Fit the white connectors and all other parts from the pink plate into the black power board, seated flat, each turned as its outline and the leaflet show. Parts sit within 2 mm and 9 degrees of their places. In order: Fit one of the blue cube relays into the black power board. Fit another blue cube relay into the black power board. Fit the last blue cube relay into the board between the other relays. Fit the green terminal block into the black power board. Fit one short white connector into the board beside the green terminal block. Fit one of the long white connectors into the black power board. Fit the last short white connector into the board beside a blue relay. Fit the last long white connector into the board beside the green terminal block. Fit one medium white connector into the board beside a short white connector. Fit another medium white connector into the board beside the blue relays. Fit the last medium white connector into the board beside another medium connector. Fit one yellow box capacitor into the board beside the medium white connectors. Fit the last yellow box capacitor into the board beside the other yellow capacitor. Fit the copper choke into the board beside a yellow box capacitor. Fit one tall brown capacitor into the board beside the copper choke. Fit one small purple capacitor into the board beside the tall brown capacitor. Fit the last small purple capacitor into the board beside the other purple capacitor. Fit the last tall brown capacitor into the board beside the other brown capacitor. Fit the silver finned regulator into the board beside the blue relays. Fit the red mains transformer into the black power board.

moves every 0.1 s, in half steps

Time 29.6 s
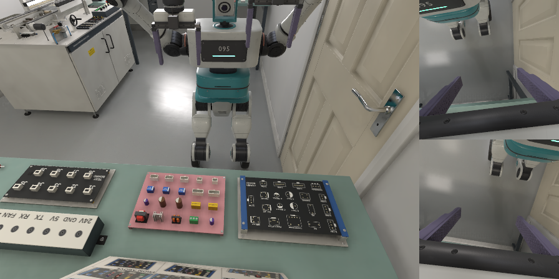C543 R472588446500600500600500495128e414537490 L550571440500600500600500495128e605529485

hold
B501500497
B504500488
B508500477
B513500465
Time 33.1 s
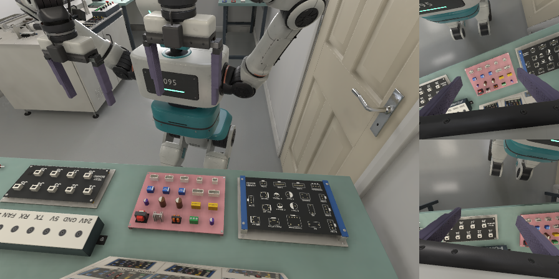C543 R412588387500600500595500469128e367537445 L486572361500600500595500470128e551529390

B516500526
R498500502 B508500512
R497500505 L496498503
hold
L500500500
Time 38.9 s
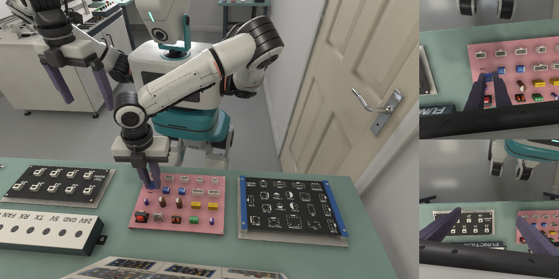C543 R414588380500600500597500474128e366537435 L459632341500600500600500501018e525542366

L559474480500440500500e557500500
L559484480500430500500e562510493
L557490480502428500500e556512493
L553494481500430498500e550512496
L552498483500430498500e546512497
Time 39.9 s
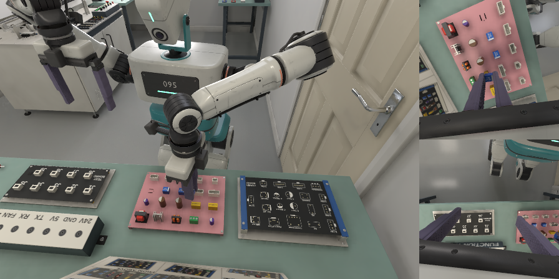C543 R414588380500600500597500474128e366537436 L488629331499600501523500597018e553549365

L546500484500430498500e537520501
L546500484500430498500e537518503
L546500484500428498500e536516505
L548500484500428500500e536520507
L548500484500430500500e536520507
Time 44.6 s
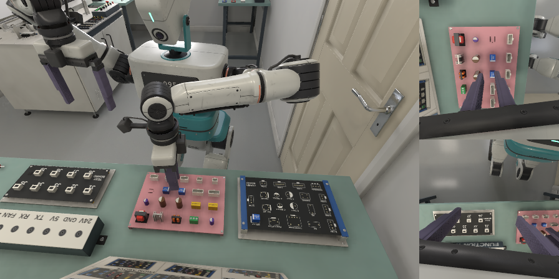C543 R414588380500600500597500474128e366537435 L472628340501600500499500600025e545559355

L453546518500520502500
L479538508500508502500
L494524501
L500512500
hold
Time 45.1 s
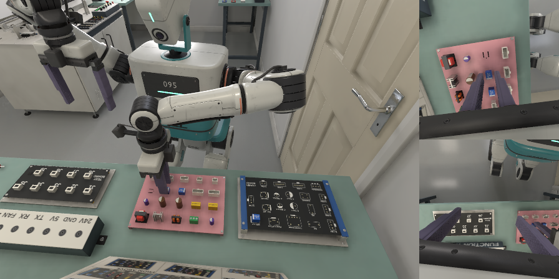C543 R414588380500600500597500474128e366537435 L466637342500600500509500600025e540563353

hold
hold
L500512498
L500522498e498502498
L500522500
L500514500
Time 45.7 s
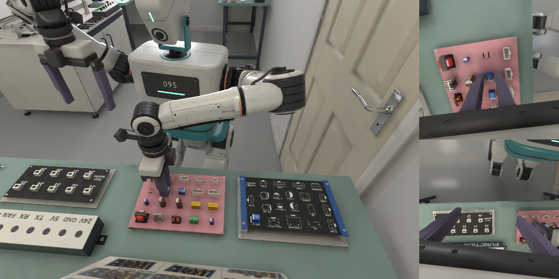C543 R414588380500600500597500474128e366537435 L466640342500600500509500600025e540563352

hold
L500502500500498500500
L500500500500498500484
hold
hold
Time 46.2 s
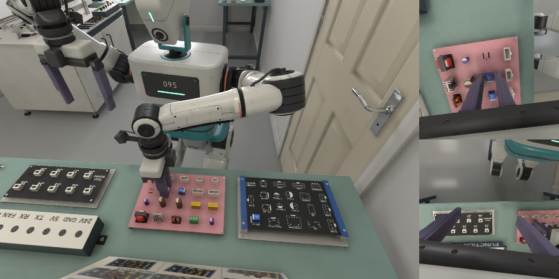C543 R414588380500600500597500474128e366537435 L466641342500600500508500600021e540563352

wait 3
L500500500500500500494
hold
hold
L500490500
L504476501
L520462498
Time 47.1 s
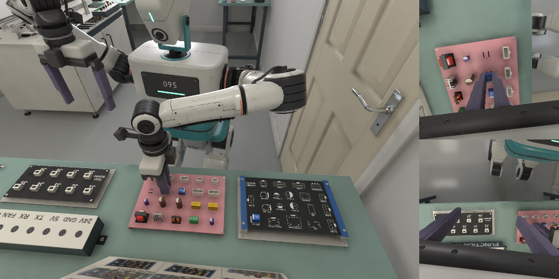C543 R414588380500600500597500474128e366537435 L467638342500600500508500600014e540563353

L540456496
L571460496
L593470493
L605482493e592506532
L609492492
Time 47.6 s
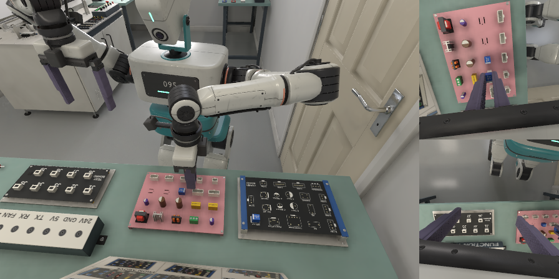C543 R414588380500600500597500474128e366537435 L489629340499600500508500600014e560562359

L607498492
L609500492
L609500492
L609502492e574532550
L609504492e566532554
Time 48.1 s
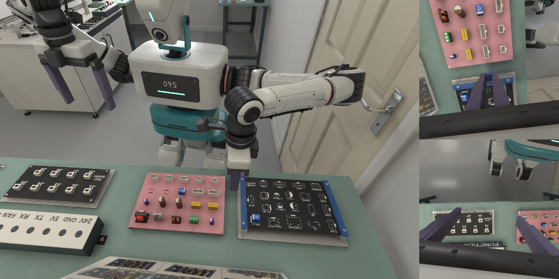C543 R414588380500600500597500474128e366537436 L515629338499600500508500600014e583571371

L604504491
L592506491
L574508493
L546512497
L522516499
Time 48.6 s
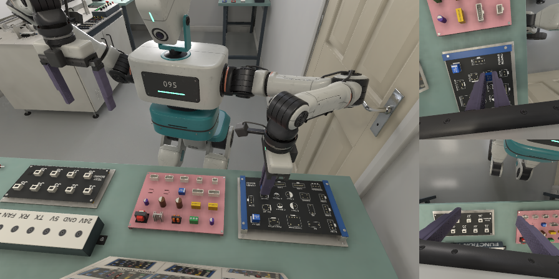C543 R414588380500600500597500474128e366537435 L537632336499600500508500600014e595580382

L508512498
hold
hold
hold
L498508500
L498516500
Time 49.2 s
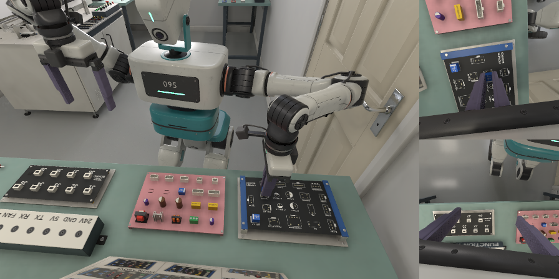C543 R414588380500600500597500474128e366537435 L538633336500600500508500600014e595581382

L500520500
L500516500
L500510500
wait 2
L500500500500500500510
L500500500500500500507
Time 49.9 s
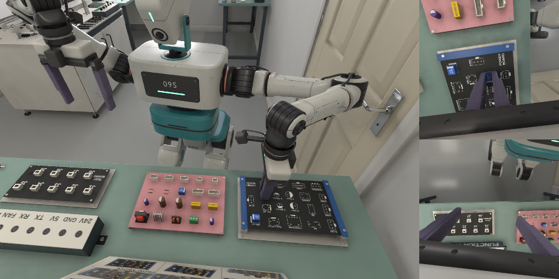C543 R414588380500600500597500474128e366537435 L538637336500600500508500600014e596582382

hold
hold
hold
hold
L500494500
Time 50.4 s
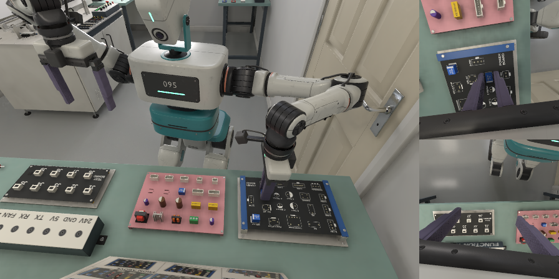C543 R414588380500600500597500474128e366537435 L538637336500600500508500600021e596582382

L500484500
L486480501
L460482502
L431486504e466464464
L409492506e452454455
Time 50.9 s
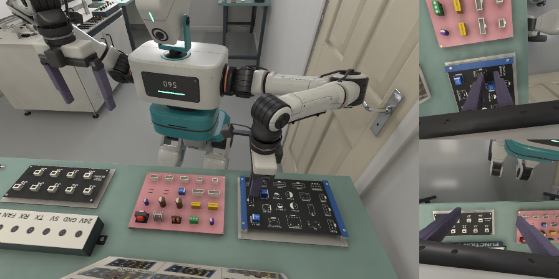C543 R414588380500600500597500474128e366537435 L527632337500600500508500600021e591577378

L400496508500500500503
L398498509
L397498507500500502504
L397500507
L395502507e420468459
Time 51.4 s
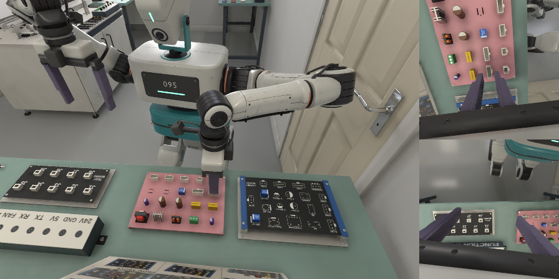C543 R414588380500600500597500474128e366537435 L499632339501600500508499600025e572567364

L396506509e415470462
L406508507
L422512506
L445516503
L472518502
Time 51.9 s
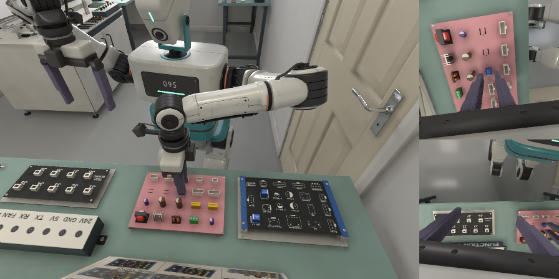C543 R414588380500600500597500474128e366537435 L478635341500600500508499600025e552562355

L490516500
hold
hold
hold
L500514500
L500526500
